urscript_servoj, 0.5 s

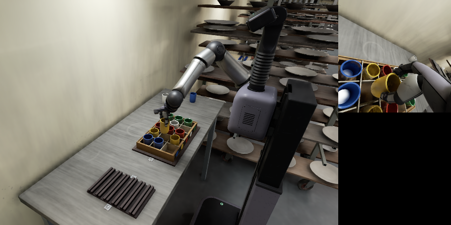R joints 137 -15 54 96 -68 -74 134, 424 104 145, 0 0 -100, 71 -70 0, 41, tips 13 11 105, 20 65 105, 5 66 106, -9 35 47. Torso joints 770. Base. Camera 37 860 696, 37 -78 -50, -89 -45 4
servoj([2.3972, -0.2565, 0.9397, 1.6817, -1.1805, -1.2920, 2.3467])
rq_move(125)
set_thumb([0.013, 0.011, 0.105])
set_index([0.020, 0.065, 0.105])
set_middle([0.005, 0.066, 0.106])
set_ring([-0.009, 0.035, 0.047])
set_torso([0.770])
set_base([0.000, 0.000, 0.0000])

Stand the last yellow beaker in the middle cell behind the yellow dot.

servoj([2.3926, -0.2699, 0.9396, 1.6756, -1.1789, -1.2861, 2.3549])
rq_move(172)
set_thumb([0.014, 0.024, 0.103])
set_index([0.020, 0.058, 0.104])
set_middle([0.005, 0.059, 0.104])
